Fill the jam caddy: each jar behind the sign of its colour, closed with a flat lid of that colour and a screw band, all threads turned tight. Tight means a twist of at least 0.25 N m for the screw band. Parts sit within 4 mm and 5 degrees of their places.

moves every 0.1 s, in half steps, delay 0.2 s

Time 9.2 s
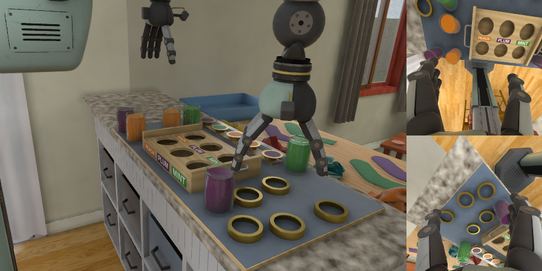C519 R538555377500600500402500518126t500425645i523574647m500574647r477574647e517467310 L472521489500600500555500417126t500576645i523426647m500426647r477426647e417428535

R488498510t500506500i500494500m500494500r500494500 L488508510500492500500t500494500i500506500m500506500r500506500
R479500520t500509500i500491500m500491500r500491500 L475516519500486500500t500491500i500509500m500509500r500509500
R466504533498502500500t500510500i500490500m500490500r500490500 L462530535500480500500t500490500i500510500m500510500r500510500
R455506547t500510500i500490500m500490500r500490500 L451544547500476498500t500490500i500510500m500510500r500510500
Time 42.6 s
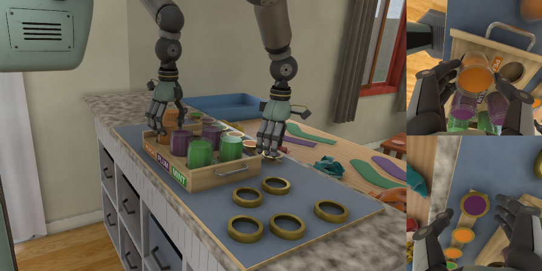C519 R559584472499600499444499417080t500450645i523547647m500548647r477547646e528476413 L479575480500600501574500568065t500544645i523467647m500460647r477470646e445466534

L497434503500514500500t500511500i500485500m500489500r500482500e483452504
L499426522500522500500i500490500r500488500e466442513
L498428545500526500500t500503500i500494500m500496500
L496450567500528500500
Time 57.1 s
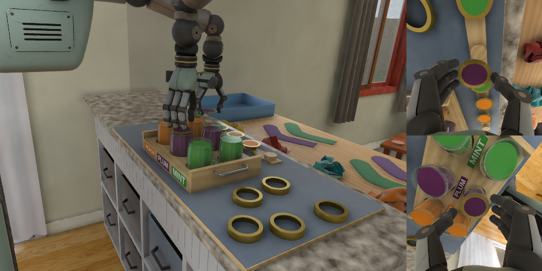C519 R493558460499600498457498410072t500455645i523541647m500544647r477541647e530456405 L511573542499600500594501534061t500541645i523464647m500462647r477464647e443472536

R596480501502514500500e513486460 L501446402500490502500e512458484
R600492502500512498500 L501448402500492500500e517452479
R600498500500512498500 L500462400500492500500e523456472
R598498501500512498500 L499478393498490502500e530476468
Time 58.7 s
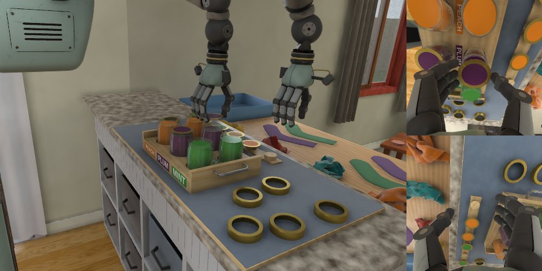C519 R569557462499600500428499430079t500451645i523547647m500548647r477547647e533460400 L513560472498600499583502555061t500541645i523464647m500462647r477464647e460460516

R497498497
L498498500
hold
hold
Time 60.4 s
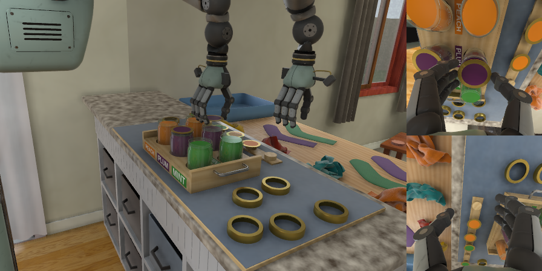C519 R569558462500600500427500431079t500451645i523547647m500548647r477547647e533461401 L513563472499600499583502555061t500541645i523464647m500462647r477464647e461462516

L496510501
hold
L496500499
hold
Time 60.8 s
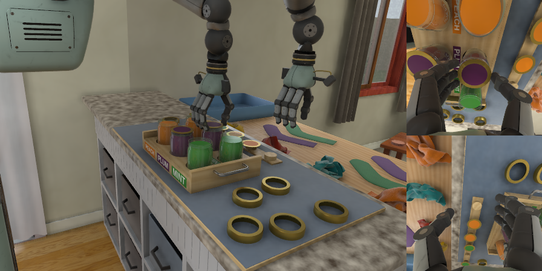C519 R570558462500600500427500431079t500451645i523547647m500548647r477547647e533461401 L513567472499600499583502555061t500541645i523464647m500462647r477464647e461464515

hold
L498500500m500502500
Lt500499500m500501500
L498500500t500501500m500499500
L498498500i500499500r500499500
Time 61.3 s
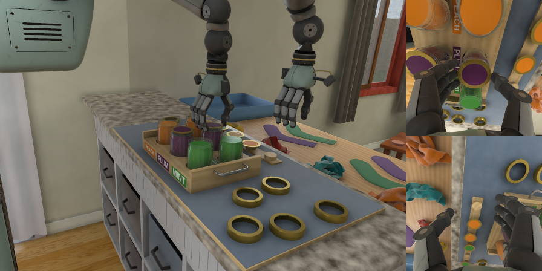C519 R570558462500600500427500431079t500451645i523547647m500548647r477547647e533461401 L513567472499600499583502555061t500541645i523464647m500462647r477464647e461464515

L498486502t500502500i500498500m500499500r500498500
L497472503m500499500
L499452516500498500500t500504500i500496500m500497500r500496500
L502440535502496500500t500507500i500492500m500493500r500492500
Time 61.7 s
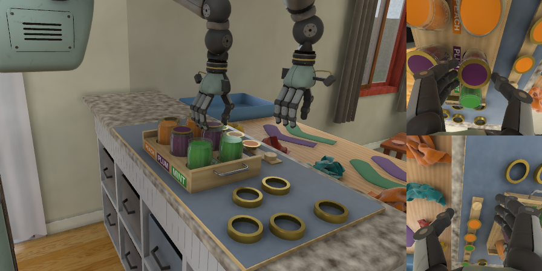C519 R570558462500600500427500431079t500451645i523547647m500548647r477547647e533461401 L513564472499600499583502555064t500542645i523462647m500460647r477462647e461463516

L509448563500494500500t500507500i500491500m500493500r500491500
L512466587500492500500
L513490601500492502500
L516508604500492500500t500501500
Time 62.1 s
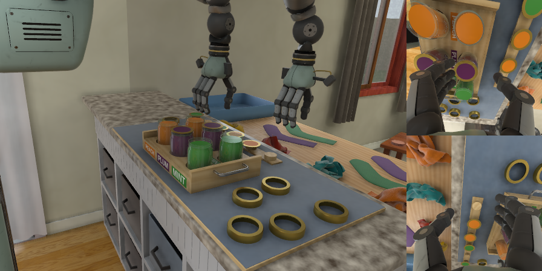C519 R569557462500600500427500431079t500451645i523547647m500548647r477547647e533461401 L515554485499600499581502559076t500548645i523454647m500454647r477454647e456457521

L516520602500492500500e488508516
L515526600500492500500
L512540593502492500500
L511558582500492500500
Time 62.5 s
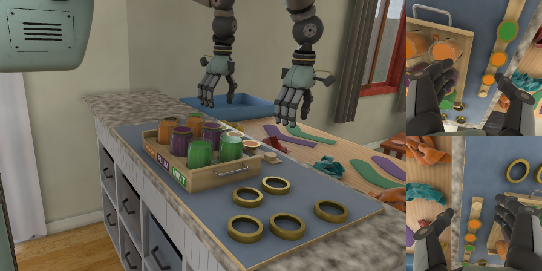C519 R569558463500600500427500431079t500451645i523547647m500548647r477547647e533461401 L519558508498600499577502563078t500549645i523453647m500453647r477453647e452458525

L510570576500492498500
L511574572500492498500
L507570559502492498500
L504562546502492498500
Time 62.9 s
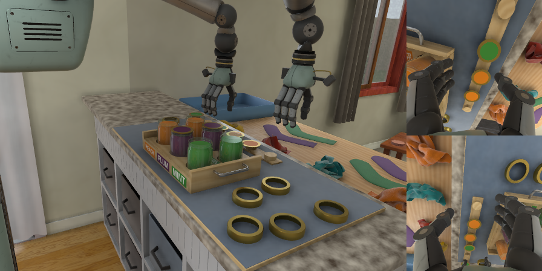C519 R569558463500600500427500431079t500451645i523547647m500548647r477547647e533461401 L522572525498600498573503568078t500549645i523453647m500453647r477453647e454469526

L502544527500494498500
L499528514500494500500
L499512504
hold
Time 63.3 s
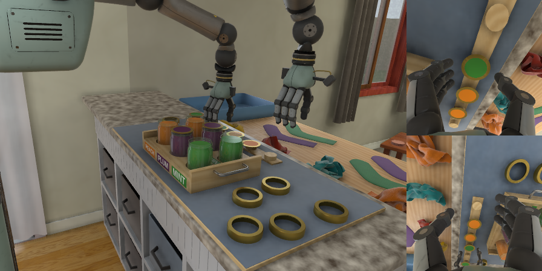C519 R569558463500600500427500431079t500451645i523547647m500548647r477547647e533461401 L523583533498600498570502572078t500549645i523453647m500453647r477453647e456477523

L497498497
hold
hold
hold
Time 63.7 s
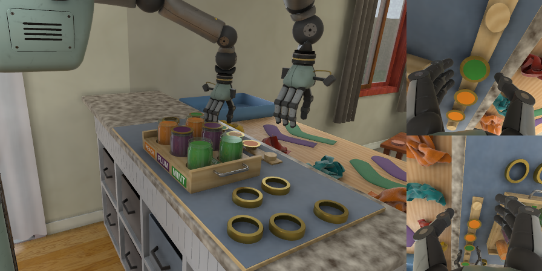C519 R569558462500600500427500431079t500451645i523547647m500548647r477547647e533461401 L523584533498600499570502572078t500549645i523453647m500453647r477453647e456478523

hold
L497496497
hold
L497498497
hold
L497498497
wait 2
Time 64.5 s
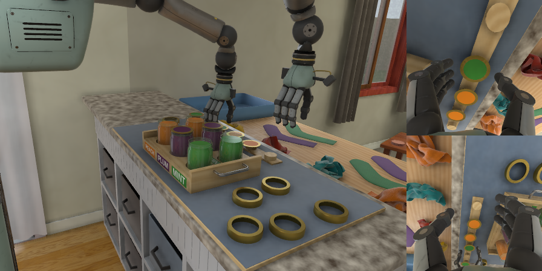C519 R569558462500600500427500431079t500451645i523547647m500548647r477547647e533461401 L523583532498600499570502572078t500549645i523453647m500453647r477453647e456478523

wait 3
L496512501t500496500i500503500m500503500r500503500
L495524503500500498500t500493500i500507500m500506500r500507500
L496522501t500490500i500510500m500510500r500510500
L498512502t500490500i500510500m500510500r500510500
L498504500t500496500i500505500m500505500r500505500
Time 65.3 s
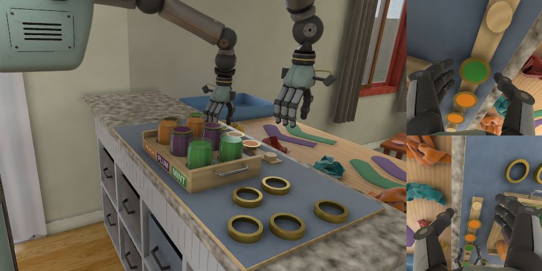C519 R569558462500600500427500431079t500451645i523547647m500548647r477547647e533461401 L523587533499600499570502572070t500545645i523457647m500457647r477457647e456480523

Lt500500499i500499500m500501500r500499500
Lt500499500i500499500r500499500
Lt500498500i500501500m500503500r500501500
Lt500497500i500501500r500501500
hold
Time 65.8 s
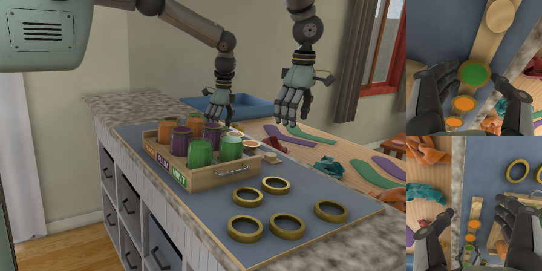C519 R569558462500600500427500431079t500451645i523547647m500548647r477547647e533461401 L523588533499600499570502572062t500541645i523463647m500461647r477463647e456481523

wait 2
L497488497
L495472493
L494452482
L490436469500498500500
L486424454500496500500
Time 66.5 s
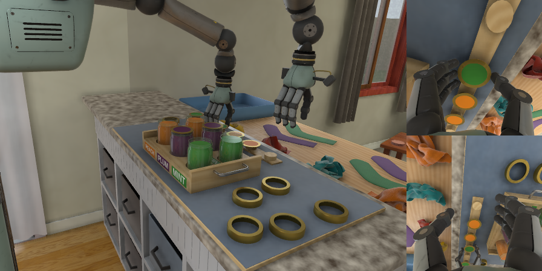C519 R569558463500600500427500431079t500451645i523547647m500548647r477547647e533461401 L523584532499600499570501572062t500541645i523463647m500461647r477463647e455477524

L484418441500494500500
L484420433500494500500e494448501
L483428429500494500500
L481448418500494502500
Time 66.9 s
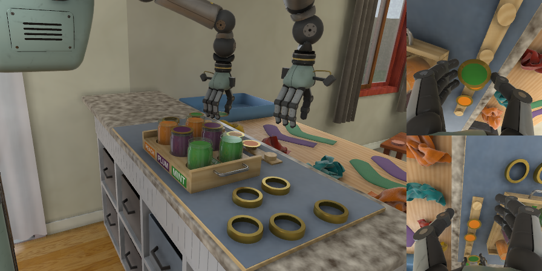C519 R569558463500600500427500431079t500451645i523547647m500548647r477547647e533461401 L521570523499600499567501574062t500541645i523463647m500461647r477463647e452468528

L479468407500494502500
L479482401500494500500
L479488401500494500500e517486477
L477492399500494500500e523482468
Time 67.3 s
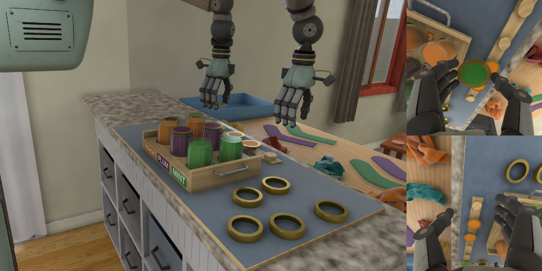C519 R569558462500600500427500431079t500451645i523547647m500548647r477547647e533461401 L517558503499600499564501577062t500541645i523463647m500461647r477463647e451460527

L477494399500494502500e526490467
L477498399498494502500e528504467
L477502401498494500500e531512464
L477502401500494500500e533500454
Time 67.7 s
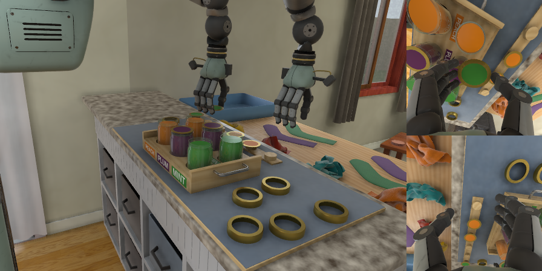C519 R569558462500600500427500431079t500451645i523547647m500548647r477547647e533461401 L513557484499600499560501580062t500541645i523463647m500461647r477463647e455458522

L477502401500496500500e533486444
L477500399498496500500e530492445
L476500403500494500500
L480502414500494500500
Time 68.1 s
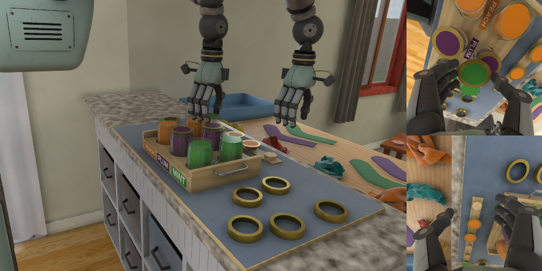C519 R569558462500600500427500431079t500451645i523547647m500548647r477547647e533461401 L508558459499600499557501582062t500541645i523463647m500461647r477463647e463457509

L481506426498494500500
L486508450
L490508471500496500500
L494504489
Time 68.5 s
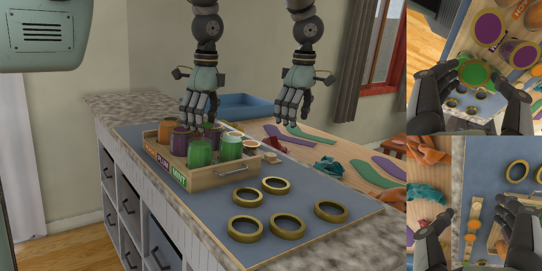C519 R570558462500600500427500431079t500451645i523547647m500548647r477547647e533461401 L504559441499600499553502585062t500541645i523463647m500461647r477463647e468459499

hold
L498498500
hold
hold
R496498499
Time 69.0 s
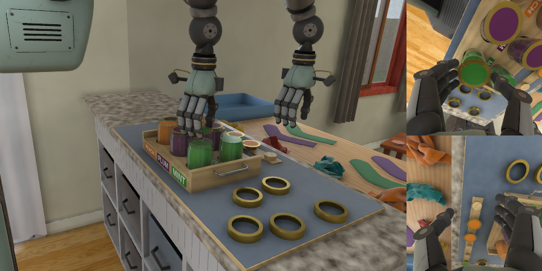C519 R570558462500600500427500431079t500451645i523547647m500548647r477547647e533461401 L504560438499600499552501586062t500541645i523463647m500461647r477463647e469460498

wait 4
L497498503
hold
L495500503
L496500501
hold
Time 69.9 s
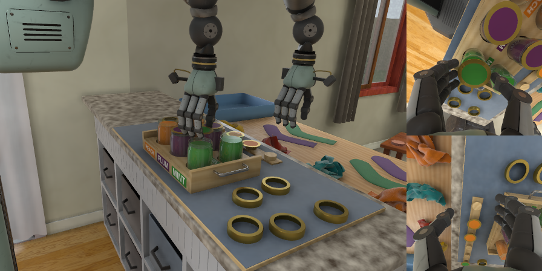C519 R569558462500600500427500431079t500451645i523547647m500548647r477547647e533461401 L504560439499600499552501586062t500541645i523463647m500461647r477463647e469460498

hold
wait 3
L498510498
L499520494498500500500
L497526493
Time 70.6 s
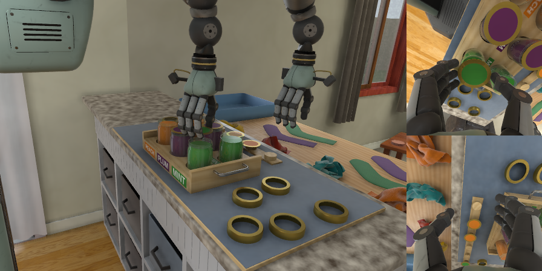C519 R569558462500600500427500431079t500451645i523547647m500548647r477547647e533461401 L504560439499600499552501586062t500541645i523463647m500461647r477463647e469460498

L498524498
L498516502
L496510501
hold
